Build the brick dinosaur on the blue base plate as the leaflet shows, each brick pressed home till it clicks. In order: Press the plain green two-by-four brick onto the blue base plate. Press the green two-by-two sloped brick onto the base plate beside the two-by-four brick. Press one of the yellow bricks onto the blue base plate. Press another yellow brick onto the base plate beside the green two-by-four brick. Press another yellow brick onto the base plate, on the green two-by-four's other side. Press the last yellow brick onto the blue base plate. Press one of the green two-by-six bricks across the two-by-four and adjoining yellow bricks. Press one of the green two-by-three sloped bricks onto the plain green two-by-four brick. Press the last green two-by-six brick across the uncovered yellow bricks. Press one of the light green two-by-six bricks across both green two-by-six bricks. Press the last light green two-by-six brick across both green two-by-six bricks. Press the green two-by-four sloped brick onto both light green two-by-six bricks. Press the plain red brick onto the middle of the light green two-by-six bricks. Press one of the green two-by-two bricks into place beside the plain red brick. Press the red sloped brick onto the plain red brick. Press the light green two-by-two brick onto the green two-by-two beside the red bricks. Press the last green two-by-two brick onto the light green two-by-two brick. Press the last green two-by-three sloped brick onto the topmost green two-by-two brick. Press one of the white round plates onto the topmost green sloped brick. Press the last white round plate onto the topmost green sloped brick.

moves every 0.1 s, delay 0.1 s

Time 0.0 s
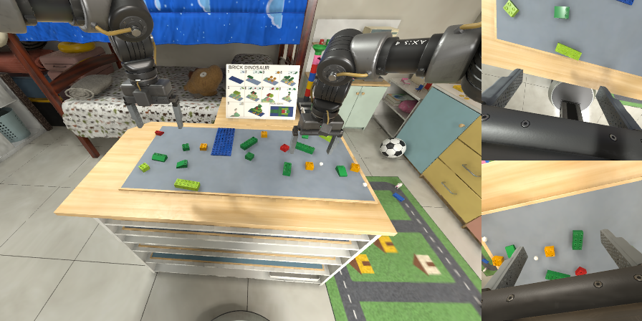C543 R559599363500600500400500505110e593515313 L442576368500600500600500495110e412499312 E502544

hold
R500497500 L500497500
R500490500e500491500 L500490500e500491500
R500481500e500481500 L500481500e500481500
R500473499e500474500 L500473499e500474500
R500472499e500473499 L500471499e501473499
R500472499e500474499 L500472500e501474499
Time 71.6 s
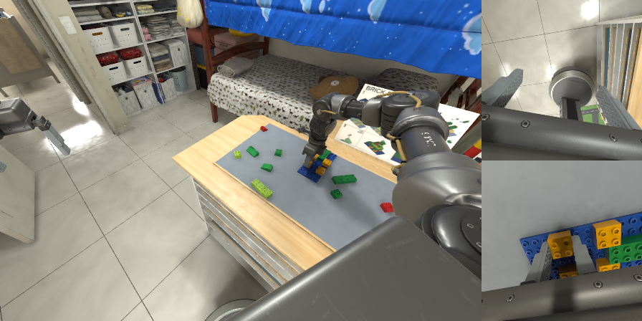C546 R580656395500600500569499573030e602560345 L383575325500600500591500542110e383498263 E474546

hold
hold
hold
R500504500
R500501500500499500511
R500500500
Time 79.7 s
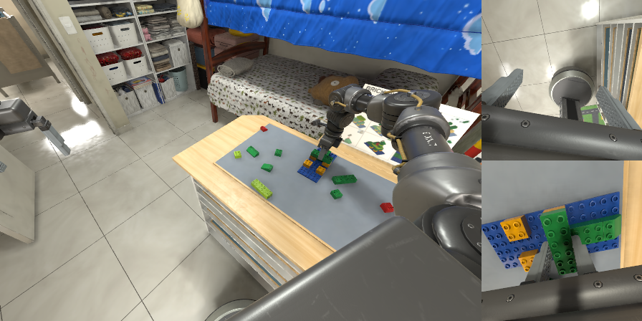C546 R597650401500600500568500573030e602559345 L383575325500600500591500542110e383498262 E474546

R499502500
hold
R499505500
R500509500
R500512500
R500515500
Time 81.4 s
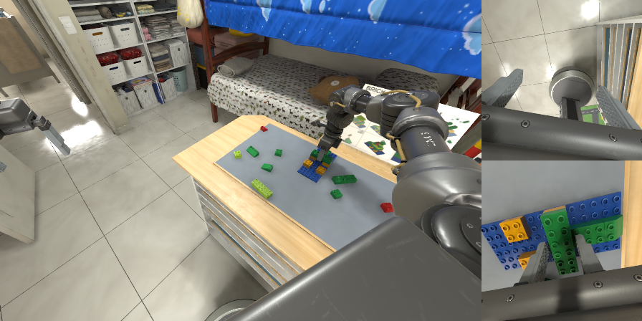C546 R597651402500600500568500573042e602560345 L383575325500600500591500542110e383498262 E474546

R500500500
hold
hold
hold
R500490500
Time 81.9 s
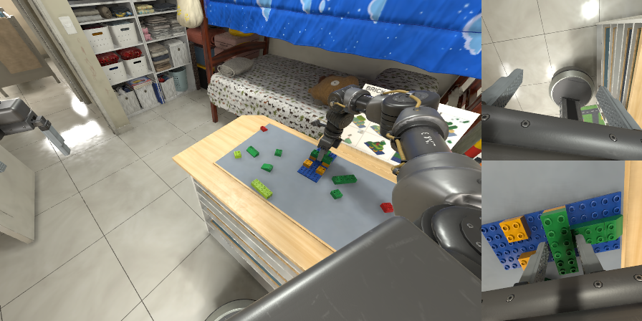C546 R597651401500600500568500573042e602560345 L383575325500600500591500542110e383498262 E474546

R497480499
R481474497500499500500e504481499
R462476493500497500506e500480501
R443484490500496500500e491480506
R435492488499495500500e483487509 Le500500500
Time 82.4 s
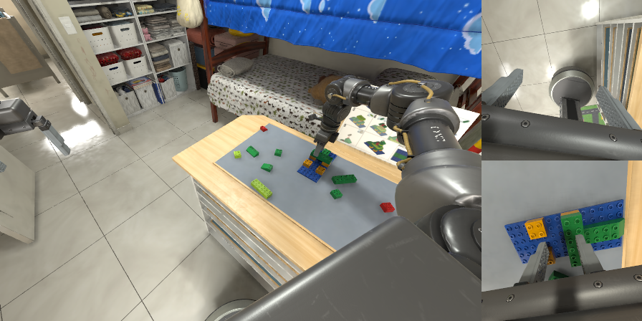C546 R585642400500600501566499575047e602553345 L383575325500600500591500542110e383498263 E474546

R430499488499495500500e474493512
R430503488499495500500
R430504489500495500500
R431507488500495500500
R437510488500496500500
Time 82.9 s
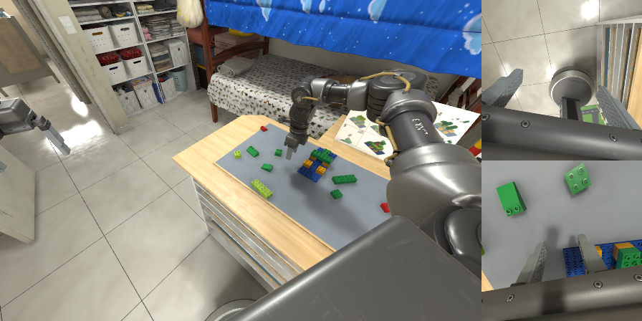C546 R552643394501600500559500580048e587552351 L383575325500600500591500542110e383498262 E474546

R445511490500496501500
R461513493
R475512496500498501500
hold
R497503499
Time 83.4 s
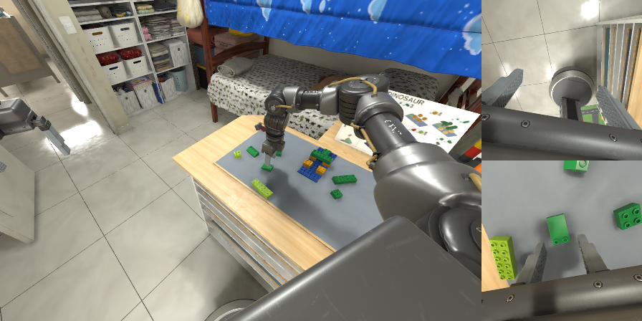C546 R534648392500600500556500583048e576555354 L384575325500600500591500542110e383498262 E474546

hold
hold
hold
R500508499500499500500
R501517498500498500500
R501522498
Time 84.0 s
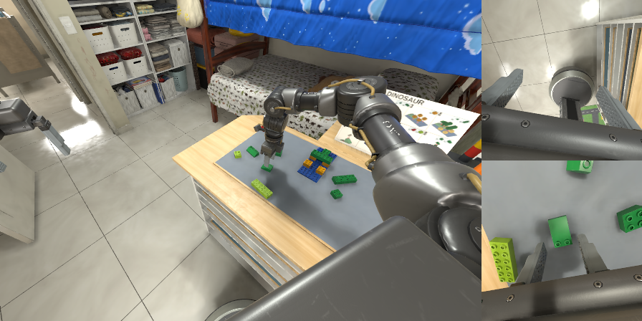C546 R534651391500600500555500583048e575557354 L383575325500600500591500542110e383498262 E474546

R501521499
R500515500500499500500
R500509500
R500503500
hold
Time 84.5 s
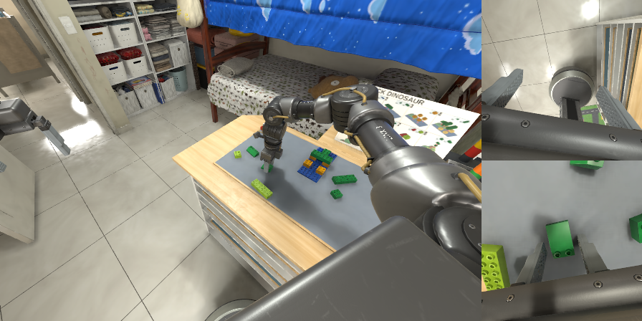C546 R534657391500600500554500584048e574561354 L383575325500600500591500542110e383498262 E474546

hold
R500500500500500500471
hold
hold
hold
hold
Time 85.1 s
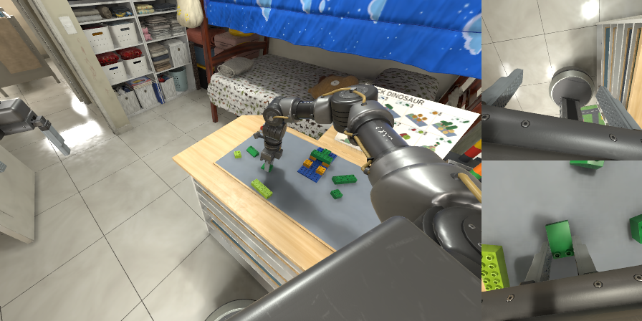C546 R534658391500600500554500584030e574561354 L383575325500600500591500542110e383498262 E474546

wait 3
R500490500
R503481500500502500500
R515472504501512500500
R532471508500523500500
R548475512500535500500e532483493
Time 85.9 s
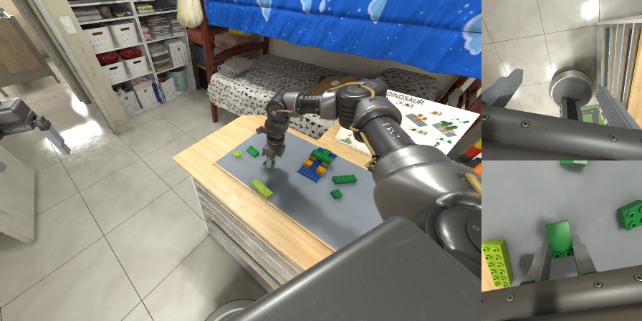C546 R540649393500600501565500576030e580556353 L384575325500600500591500542110e384498262 E474546

R558482514499542500500e532485491
R562487516500545500500e532490490
R563490516500546500500e528492490
R563492516500546499500e523495491 Le500499500
R562494516500546499500e517499494
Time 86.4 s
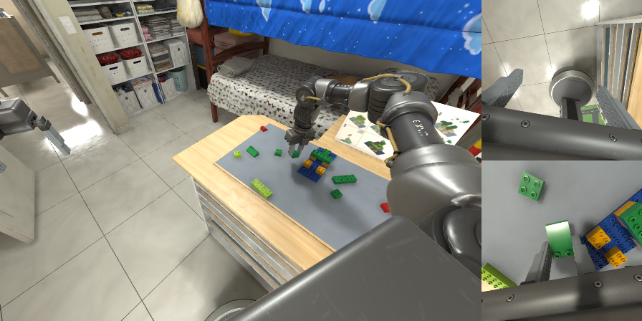C546 R569643400500600500599501512030e594552349 L383576325500600500591500542110e383499262 E474546

R562497516500545499500e512505496
R563497517500546500500
R557501514500542500500
R549504512500536499500
R535507509500526499500
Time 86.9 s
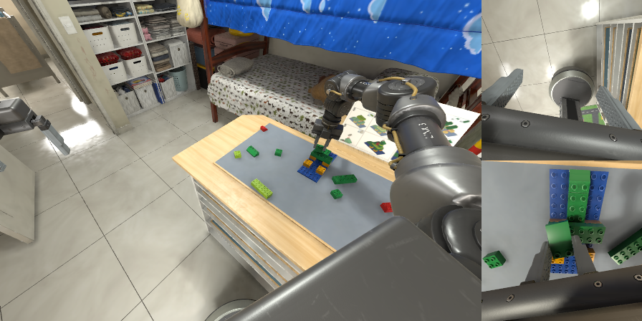C546 R597641406499600499583500444030e595555348 L383575325500600500591500542110e383498262 E474546

R522508507501516499500
R510506504501508499500
R504503501
hold
hold
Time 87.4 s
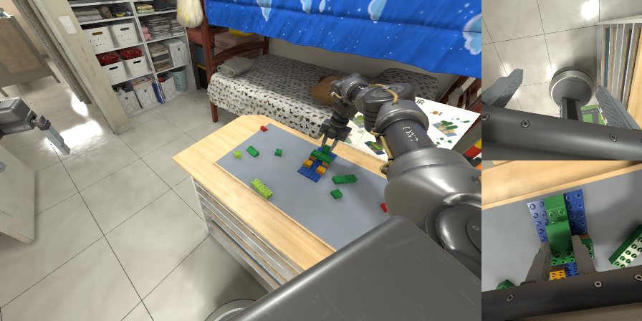C546 R603644408500600500573500432030e591558349 L383575325500600500591500542110e383498262 E474546

hold
R500508500
R500515500
R500518499
R498514499
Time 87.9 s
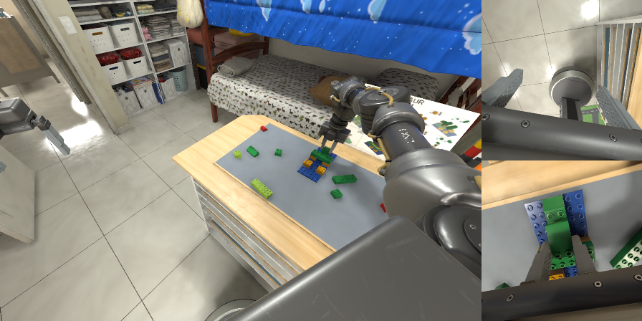C546 R603648408500600500573500432030e590561350 L383575325500600500591500542110e383498262 E474546

R499509498
hold
hold
R499501501
R500501501
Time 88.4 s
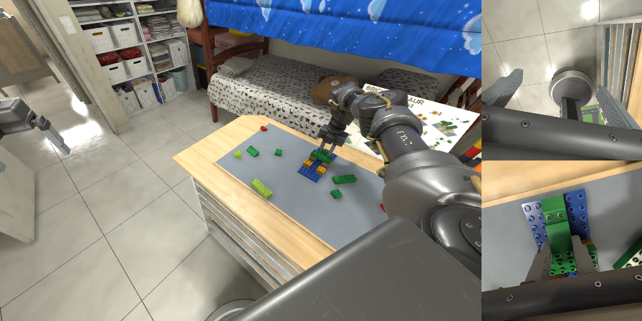C546 R603650407500600500573500432030e590562350 L383575325500600500591500542110e383498263 E474546

R500502500
R501505500
R501508500
R501512500
R501514500
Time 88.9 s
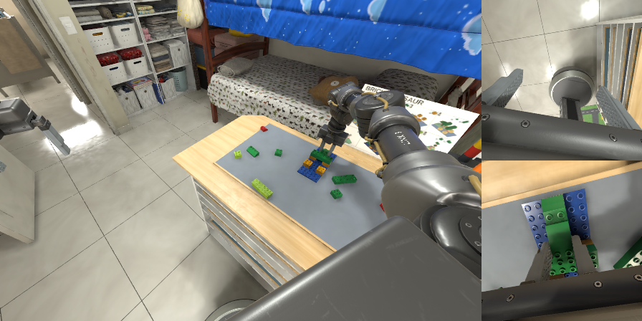C546 R603651408500600501573500432030e590564351 L384575325500600500591500542110e384498263 E474546

R501513500
hold
hold
R500506500
R500501500499500500511
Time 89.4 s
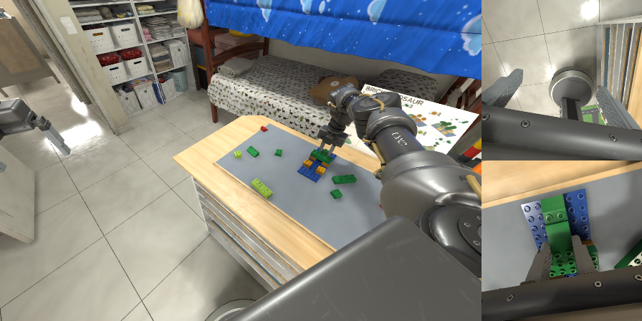C546 R603651408500600501573500432031e589564351 L384575325500600500591500542110e384498263 E474546

R500500500
hold
hold
hold
R500499499
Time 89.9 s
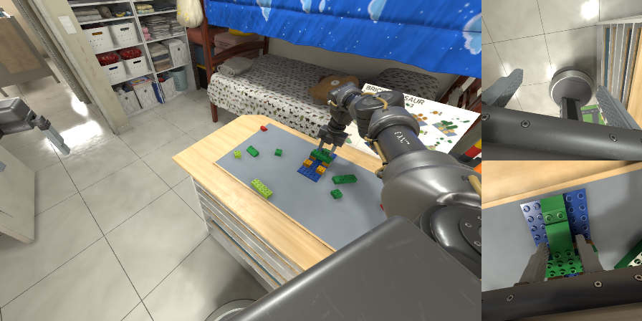C546 R603651408500600500573500432041e589563350 L384575325500600500591500542110e384498262 E474546

hold
hold
hold
hold
R500489500
R499481497500501501500
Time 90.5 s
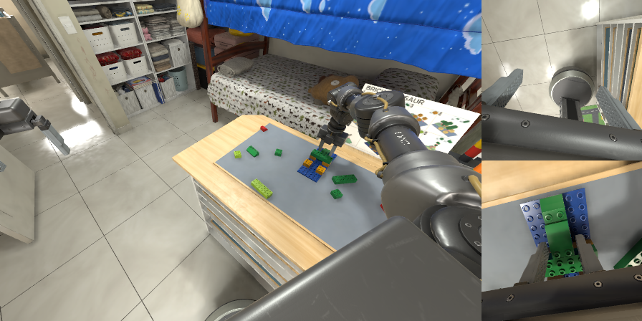C546 R603651407500600500573500432041e589563350 L383575325500600500591500542110e383498262 E474546

R495480486499509501500
R492485473499519500500
R490487466500525500506
R488490460501530500500
R486495456500533500500e542492471
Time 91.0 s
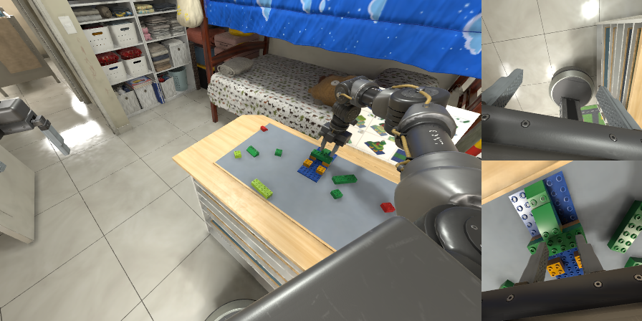C546 R599643398500600500555500416042e610556339 L383575325500600500591500542110e383498262 E474546

R487501461500528500500e530492479
R490504472499520501500e517496487
R495504485499510501500
hold
hold
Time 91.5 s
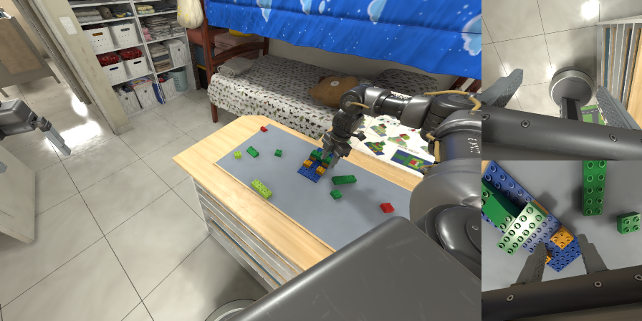C546 R595644384500600500523500403048e619556333 L383575325500600500591500542110e383498263 E474546

R500501500
R499500500500500500500
hold
hold
B500500495
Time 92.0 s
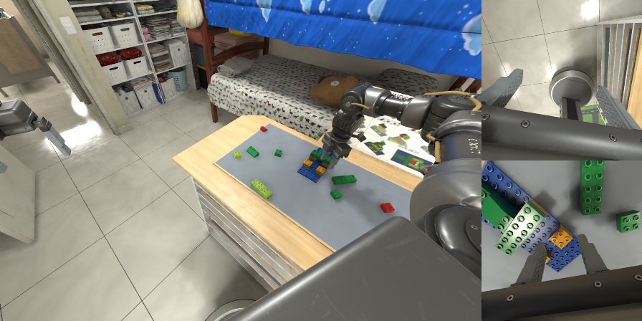C546 R595644384500600500522500403048e619556333 L383575325500600500591500542110e383498262 E474546

B500500481
R502500499 L501500500 B500500465
B500500456
L503499501 B500500461
B500500479
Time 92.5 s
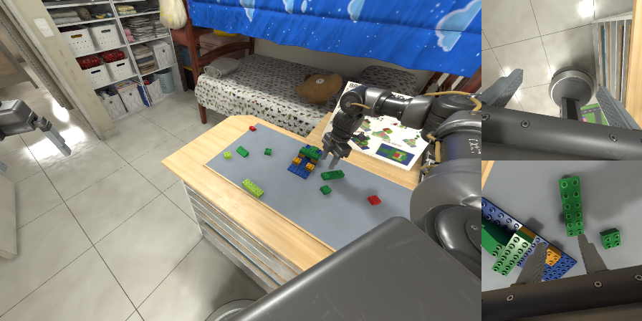C546 R595644384500600500522500403048e621556331 L384576325500600500591500542110e384498264 E474546

hold
R495498500 L495501498
L496501498
hold
hold
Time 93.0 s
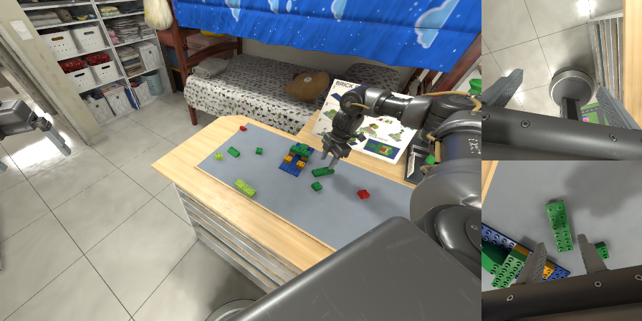C546 R595644384500600500523500403048e620556333 L384576325500600500591500542110e384498263 E474546

hold
hold
hold
hold
hold
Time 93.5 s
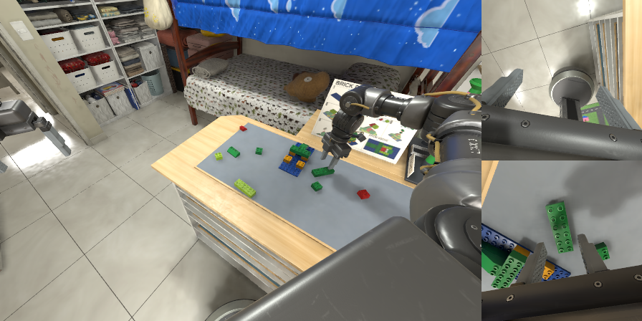C546 R595644384500600500522500403048e619556333 L384575325500600500591500542110e383498262 E474546

R501508500
R502516501
R502521501
R502521501
R501522500
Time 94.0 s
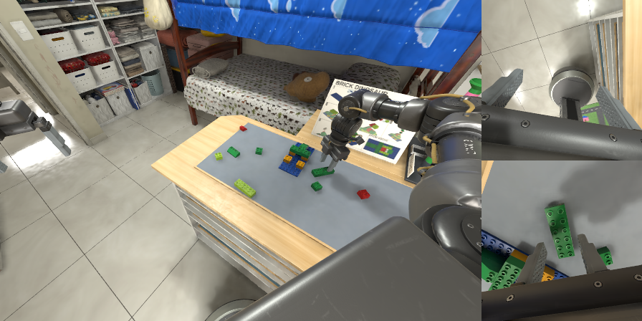C546 R595650385500600500522500403048e618558334 L384575325500600500591500542110e383498262 E474546

R501523500
R500517500
R500510500
hold
R500501500
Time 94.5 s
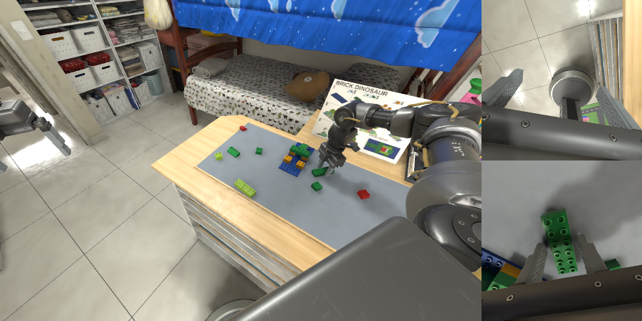C546 R596658385500600500522500403048e616562334 L384575325500600500591500542110e383498262 E474546

hold
R500500500500501500471
hold
hold
hold
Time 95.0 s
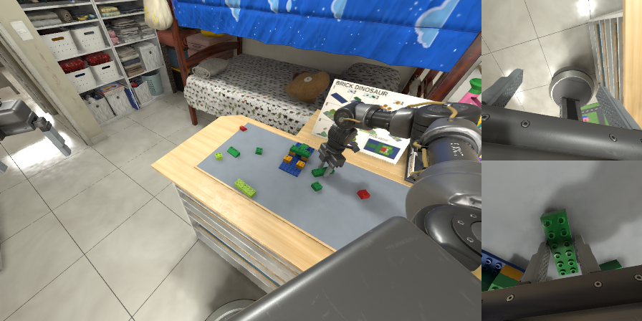C546 R596658385500600500522500402031e616562334 L384575325500600500591500542110e383498262 E474546

hold
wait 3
R500489500
R497478501500501500500
R486467506500511500500
R471465511500522500500e486485513
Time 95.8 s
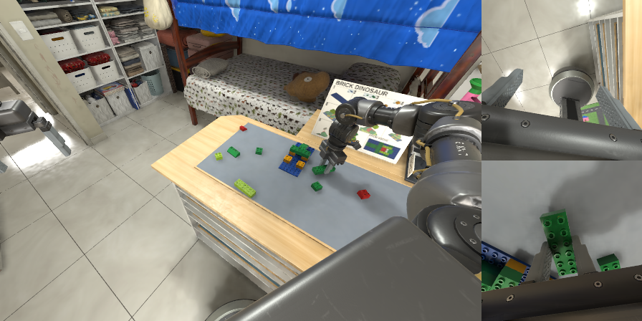C546 R594652386500600500517500402030e617559334 L383575325500600500591500542110e383498262 E474546

R454472519500536500500e470483524
R445484524499544499500e455482531
R444497525499545499500e450492530 Le500500500
R452505522500539499500e454504524
R466511514501528500500e468508515
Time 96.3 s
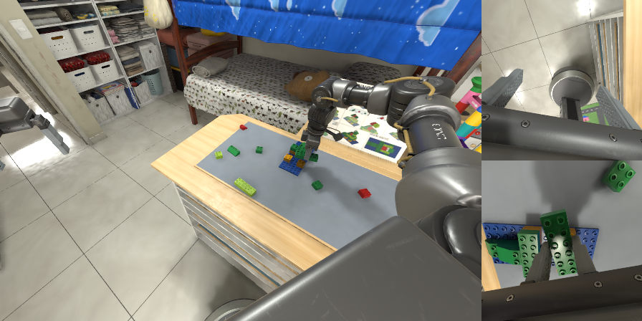C546 R571644396501600499455500411030e598554346 L384575325500600500591500542110e384498262 E474546

R480515508501517501500
R492510504501508501500
hold
hold
hold
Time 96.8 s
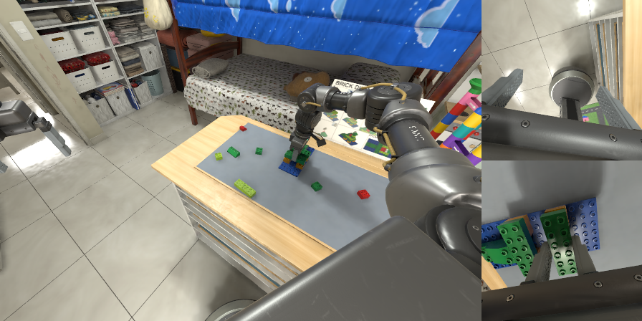C546 R565649399500600500441500419030e593557349 L384576325500600500591500542110e383498262 E474546

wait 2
R500505500
R499509500
R499509499
R499504500
R500501499
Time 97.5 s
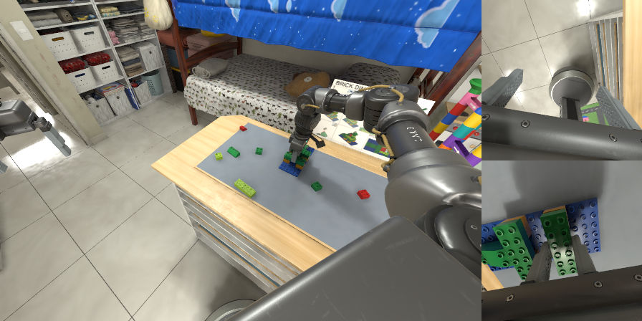C546 R565651398500600500441500419030e592558349 L384576325500600500591500542110e383498262 E474546

hold
hold
R501502500499500500500
R501505500
R501509500
R501512500
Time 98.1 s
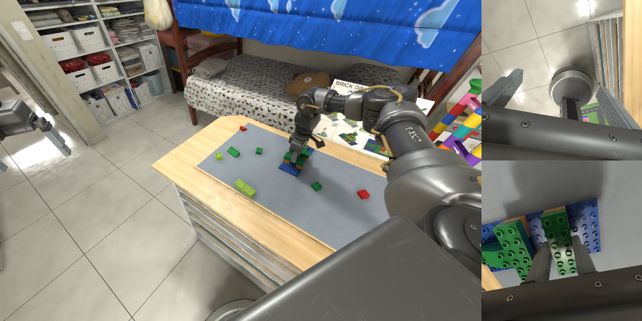C546 R565651399500600500441500419030e592559350 L384576325500600500591500542110e383499263 E474546

R501515500
R501515500
hold
hold
R500506500
R500501500499500500511
